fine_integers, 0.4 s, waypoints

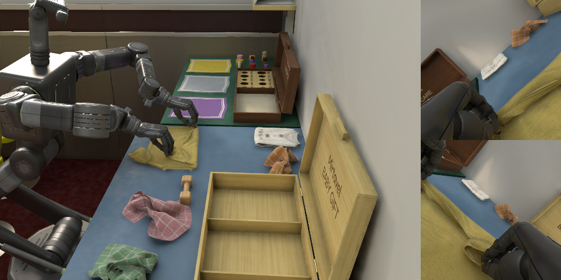R 494 -54 829, 39 0 -92, 92 12 38, 0, tips 14 41 124, 22 52 126, 4 51 125, -13 47 122, -28 49 109. L 554 166 830, 39 0 -92, -91 13 -38, 0, tips 16 -45 122, 18 -58 126, 4 -52 124, -12 -49 122, -28 -51 110. Base. Camera 767 -1340 1561, -8 88 -47, 100 8 -1
49416,-5393,82877,18702,21100,3714,0,1449,4134,12428,2216,5199,12620,408,5077,12531,-1276,4697,12190,-2786,4914,10931,55420,16606,82950,-18630,21162,-3769,0,1605,-4463,12183,1812,-5800,12602,354,-5175,12374,-1245,-4922,12185,-2768,-5116,10966,0,0,0

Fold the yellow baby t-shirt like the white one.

49325,-5362,82907,18661,21050,3776,0,1897,7214,10892,1888,3162,11716,470,4223,12065,-1274,4731,12187,-2764,4989,10930,55004,16622,82926,-18629,21179,-3754,0,1840,-6687,11072,2008,-3780,11803,406,-4663,12115,-1245,-4915,12186,-2761,-5112,10966,-5,18,0
